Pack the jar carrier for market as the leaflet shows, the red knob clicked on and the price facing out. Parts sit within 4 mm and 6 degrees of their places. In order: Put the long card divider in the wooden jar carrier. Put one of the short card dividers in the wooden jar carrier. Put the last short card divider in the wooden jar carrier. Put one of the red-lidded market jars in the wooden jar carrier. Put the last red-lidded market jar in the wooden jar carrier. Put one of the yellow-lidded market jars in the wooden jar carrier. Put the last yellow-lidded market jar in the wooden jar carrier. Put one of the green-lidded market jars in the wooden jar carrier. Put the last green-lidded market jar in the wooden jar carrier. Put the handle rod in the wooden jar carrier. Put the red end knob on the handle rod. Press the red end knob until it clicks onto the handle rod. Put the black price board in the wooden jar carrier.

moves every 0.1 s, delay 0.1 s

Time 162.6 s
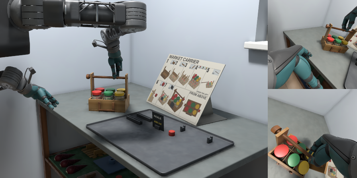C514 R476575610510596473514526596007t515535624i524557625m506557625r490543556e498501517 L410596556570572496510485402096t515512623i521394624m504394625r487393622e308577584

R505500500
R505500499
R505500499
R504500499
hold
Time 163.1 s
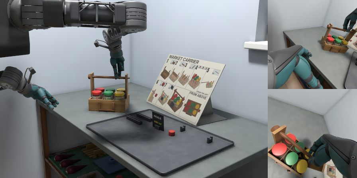C514 R479575610510596473514526596007t515535624i524557625m506557625r490543556e499501515 L410596556570572496510485402096t515512623i521394624m504394625r487393622e308577584

hold
hold
hold
R502499500
hold
R500500500
R500500500
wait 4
Rt501517494m500492497
Rt500508498i499495499m500496499
Rt500499500i500501500m499500500
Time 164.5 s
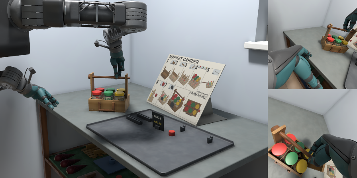C514 R479575610510596473514526596007t515535624i524557625m506557625r490543556e499501515 L410596556570572496510485402096t515512623i521394624m504394625r487393622e308577584

Rt500498500i500502500m500502500
Rt500496500i500504500m500504500
Rt500492500i500509500m500510500r500499503
Rt500493500m500508500r500498506
Rt500496500i500505500r500497507
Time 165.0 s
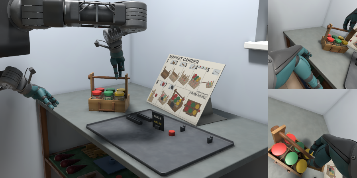C514 R479575610510596473514526596021t515528624i524564625m506565626r490542557e499501515 L410596556570572496510485402096t515512623i521394624m504394625r487393622e308577584

Rm501501500r500498506
Rr500499504
hold
R500493502
R499482504r500500501
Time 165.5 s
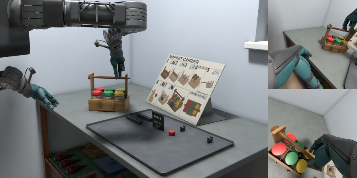C514 R479575610510596473514526596026t515526624i524567625m507567626r490540565e499501515 L410596556570572496510485402096t515512623i521394624m504394625r487393622e308577584

R503468498501503499500
R510460486502507499500
R512467482502508500500
R507483489
hold
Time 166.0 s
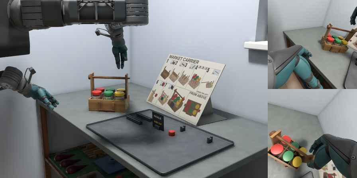C514 R482560606508596475521523595026t515526624i524567625m507567626r490540566e500496509 L411596556570572496510485402096t515512623i521394624m504394625r487393622e308577584

hold
hold
R513493481501506499500t500494500i500507500m500507500
R524488463503512498500t500492500i500508500m500508500e501493457
R533489450504516498500
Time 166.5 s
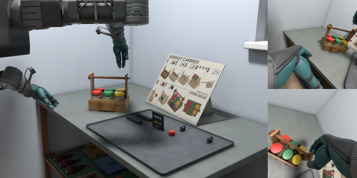C514 R485558602507597475526522594033t515523624i524571626m507571626r490540566e500496506 L410596556570572496510485402096t515512623i521394624m504394625r487393622e308577584

R532496449504516499500
R532499450504517499500
R532500451504517499500
R532500450504516499500
R532500450504516499500
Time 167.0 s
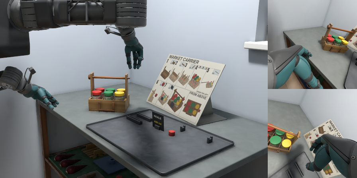C514 R501556577503598481553514584042t514518624i524575626m507575626r490540566e497496477 L410596556570572496510485402096t515512623i521394624m504394625r487393622e308578584

R532500450504516499500
R533501451504517499500
R532506451504517499500
R531512452504516499500
R528523455503515499500
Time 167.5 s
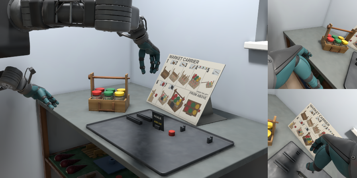C514 R517558552500599488574507566042t514518624i524575626m507575626r490540566e485499453 L411596556570572496510485402096t515512623i521394624m504394625r487393622e308578584

R526532460503514499500
R522541466503513499500
R520545469504513499500
R519547471503512499500e495504496 Le500499500
R519548471503512499500
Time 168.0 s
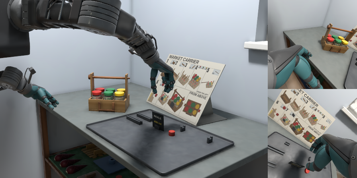C514 R529576533500600494588503547042t514518624i524575626m507575626r490540566e477499443 L410596556570572496510485402096t515512623i521394624m504394625r487393622e308578584

R519548472503512499500
R517547472503511499500
R515539476503509499500
R511530481502507499500
R507517490
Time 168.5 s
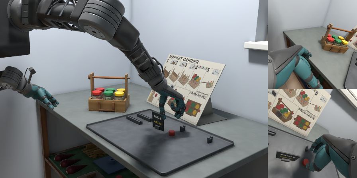C514 R538598520500600499595500531042t514518624i524575626m507575626r490540566e478500444 L410596556570572496510485402096t515512623i521394624m504394625r487393622e308578584

R503507497500502500500
R501500500500501500500
hold
hold
R500500500
hold
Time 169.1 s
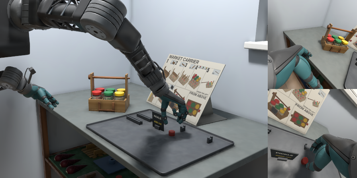C514 R539601519500600500596500528042t514518624i524575626m507575626r490540566e479501446 L410596556570572496510485402096t515512623i521394624m504394625r487393622e308578584

R499501500
hold
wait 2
R499506502
R499512503499499501500
R499518502
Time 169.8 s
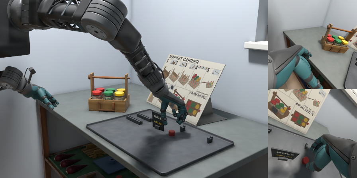C514 R538603519500600500596500528042t514518624i524575626m507575626r490540566e480501446 L410596556570572496510485402096t515512623i521394624m504394625r487393622e308578584

R500520501
R499520499
R499516500
R500509500
R500504500
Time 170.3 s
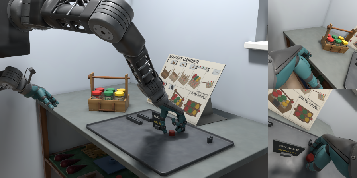C514 R538612519500600499596501529042t514518624i524575626m507575626r490540566e484502451 L410596556570572496510485402096t515512623i521394624m504394625r487393622e308578584

hold
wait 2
Rt501506500i500495500m500494500
hold
Rt500506500i500494500m500494500
Rt500505500i500494500m500494500
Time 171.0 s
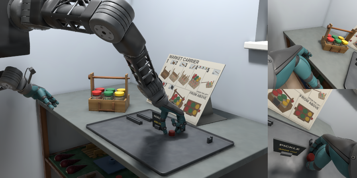C514 R538612519500600499596501529034t515522624i524571626m507571626r490540566e484502452 L410596556570572496510485402096t515512623i521394624m504394625r487393622e308578584

Rt500504500i500494500m500494500
Rt500504500i500494500m500494500
Rt500504500i500494500m500494500
Rt499500500i500494500m500499500
Rt500502500i500498500m500498499
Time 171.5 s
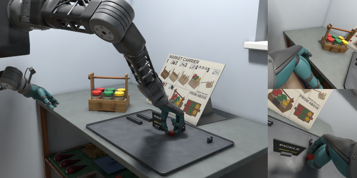C514 R538612519500600499596501529021t515527625i524563626m507563626r490540566e484502452 L410596556570572496510485402096t515512623i521394624m504394625r487393622e308578584

Rt501511497i499497498m499494497r500500499
Rt502519494i498494497m499491496r500500497
Rt502518495
Rt501516496i499492498r500500497
Rr500500497
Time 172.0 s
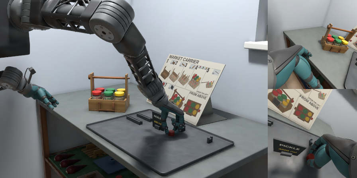C514 R538612519500600499596501529018t516529624i523562625m506562626r490540563e484502452 L410596556570572496510485402096t515512623i521394624m504394625r487393622e308578584

Rr500500497
Rr500500497
hold
R500499500r500501497
R500494500
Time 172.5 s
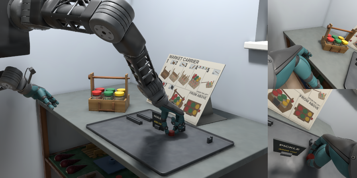C514 R538612519500600499596501529018t516529625i524561626m506562626r490540559e484502452 L410596556570572496510485402096t515512623i521394624m504394625r487393622e308578584

R500488500
R500480500r500501499
R500475499
R500476500
R501480500t500515496r499502499
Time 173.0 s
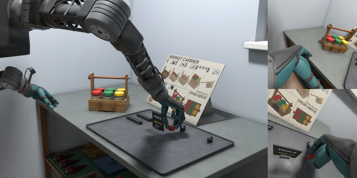C514 R538605519500600499596501529018t516529625i524561626m506562626r490542556e481501448 L410596556570572496510485402096t515512623i521394624m504394625r487393622e308578584

R501489500
R500495500
hold
hold
hold
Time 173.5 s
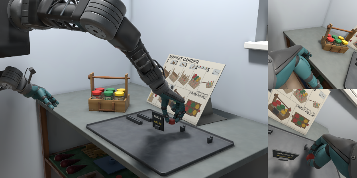C514 R538599519500600499596501529018t515528625i524561625m506562626r489544555e479500445 L410596556570572496510485402096t515512623i521394624m504394625r487393622e308578584

R498487509501500506500 L505493512498497496500
R495474519502501512500 L511487524495495492500
R493470529503501516500t500517495m500491497 L516481535493493489500
R490477534503500518500i498492497 L518479539492492488500e499497517
R488484536503500520500 L518477541491491487500e501496517
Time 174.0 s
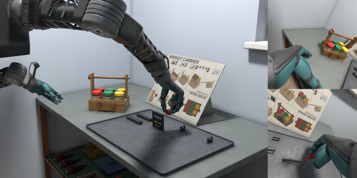C514 R535591527483599502595515528018t515529624i524561625m506563626r489544555e480500446 L415590566577563497515477404096t515512623i521394624m504394625r487393622e307577587

R488489538504500520500t501517495m500490496 L519477542491491486500e501497516
R488493539504500520500 L518477541491491486500e501498512
R487494538503500520500 L518477540492491487500e503499511
R487494538503501520500 L519477540492491487500e505499507
R488494538504501520500 L520478540492491487500e503502494
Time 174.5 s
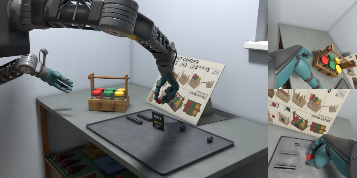C514 R527585546451587507584545530018t514529624i523561625m506563626r489544555e489500458 L425578587590544501522458412096t515512623i521394624m504394625r487393622e308576594

R488494538504501520500 L519478539491491486500e503504481
R487495538503500520500 L518478537491491487500e505506469
R487496538503500520500 L515482532493493489500e508505470
R487495538504500520500 L511487525495495492500e509504481
R487495538504501519500 L506493514498497495500
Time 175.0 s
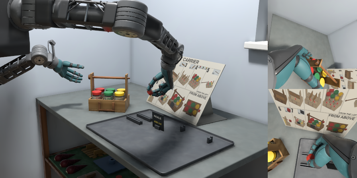C514 R520582566424564512564569533018t514529624i523561625m506563626r489544555e496502476 L434567605597524509522441422096t515512623i521394624m504394625r487393622e311577586

R486495538503501519500t502518495 L502497505499498498500
R486496538503501520500e505511541
R487496538503501520500t503519494i499491497
R487496538504500519500
R486496539504500519500t502519494
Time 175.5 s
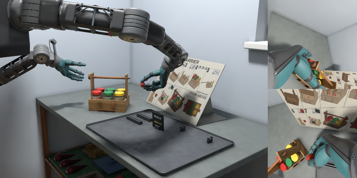C514 R513578585407534516538585536018t515529624i524561625m507563626r489544555e499508496 L435566608597522511523439424096t515512623i521394624m504394625r487393622e312578584

R485496538504501520500t501515496i498493498m499491497
R485496537503501519500
R488497532503500516500m500491496e486525542
R491497525502500512500e486522534
R495499513501501507500
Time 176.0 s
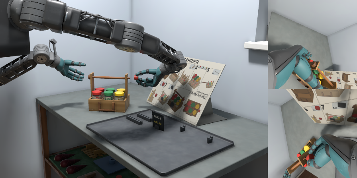C514 R506575603402503518510590542018t515529624i523561625m506562626r489544555e495519518 L435566608597522511523439424096t515512623i521394624m504394625r487393622e312578584

R498499504 L500500500
R500500499500500501500
R500500500
hold
hold
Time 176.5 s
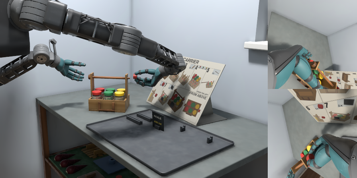C514 R505575605402498518506590542018t515528625i523561625m507562626r489544555e493523523 L435566608597522511523439424096t515512623i521394624m504394625r487393622e312578584

L501500499
R498502500 L503499499
R496503501500500499500 L505499498
R496503501 L507499498501500500500
R497502500500501499500 L507499498
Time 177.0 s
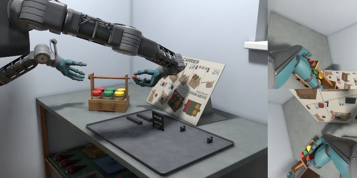C514 R503575606402499518507590542018t515528625i523561625m507562626r489544555e493523522 L436565607597522511523439424096t515512623i521394624m504394625r487393622e314578583

R497503500 L506498498
R496503500e500505494 L505499498
R495503501500500499500e500506496 L506499498
R495503501 L505499499
R496500501 L504499499
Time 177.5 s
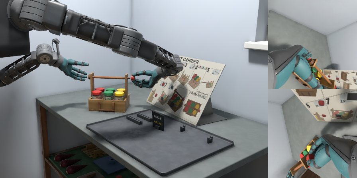C514 R501577606402500519508590542018t515528625i523561625m507562626r489544555e493524519 L439565606597522511523440423096t515512623i521394624m504394625r487393622e317579583

R495500501 L503500499
R494500501
R494501501 L502500500
R495500501 L503501500
R495500501 L503500500
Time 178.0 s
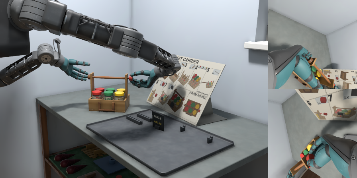C514 R499577606402501519509590542018t515528625i523561625m507562626r489544555e494524517 L441565606597522511523440423096t515512623i521394624m504394625r487393622e319579582

R496500501 L503500499
R496500500t501518494i499492497m499491496 L504500499
R495500501t501520493i499491497m499490496 L506500499m500502501
R500500500t501522493i498490497m499489496 L499500500m500503501
Lm500504502
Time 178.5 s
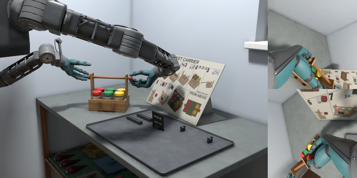C514 R498577607402501519509590542018t516529624i524561625m506562625r489544555e494524516 L442565606597523512524440423096t515512623i521394624m504390624r487393622e320579582

Rt500521493 Lm500506502
Ri499489496m500488495 Lm500502500
hold
hold
Lm500503501
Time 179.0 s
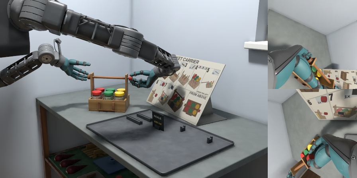C514 R499577606402501519509590542017t515529624i524560625m506562626r489544555e494524517 L441565606597522512523440423096t515512623i521394624m504393625r487393622e319579582

hold
R498500500
R497500501
R496501501
hold
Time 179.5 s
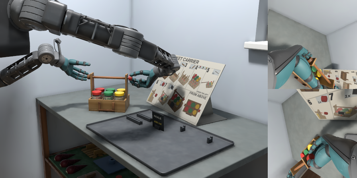C514 R498577607402501519509590542017t515529624i525560625m506562626r489544555e494524517 L441565606597522512523440423096t515512623i521394624m504392625r487393622e319579582

Lm500505501
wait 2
R497500500
Lm500506501
R498501501
R500501500
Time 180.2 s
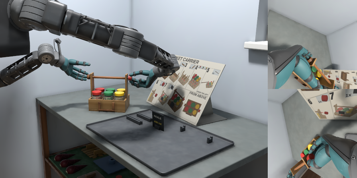C514 R498577607402501519509590542017t515529624i525560625m506562626r489544555e494524516 L441565606597523512524440423096t515512623i521394624m504392625r487393622e319579582

R499501499 Lm500506501
R500500499
R500499500 Lm500506501
hold
R501500501t502522493
